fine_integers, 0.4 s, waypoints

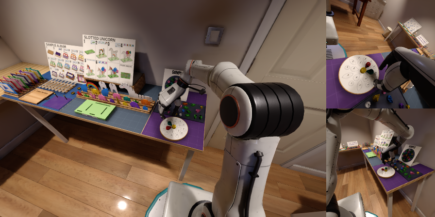R 489 262 68, -1 0 -100, -62 79 1, 26, tips 21 34 177, 21 99 178, 9 62 105, -14 57 94, -30 55 85. Camera 20 177 611, 68 17 -71, 25 -97 0
48923,26169,6774,10192,-29624,-80,2561,2107,3358,17663,2133,9870,17777,894,6228,10509,-1429,5708,9396,-3040,5510,8460

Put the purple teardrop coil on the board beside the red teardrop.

56992,29623,6778,3047,-31250,-89,2528,2132,3332,17642,2092,9902,17771,887,6189,10443,-1439,5710,9367,-3029,5498,8425
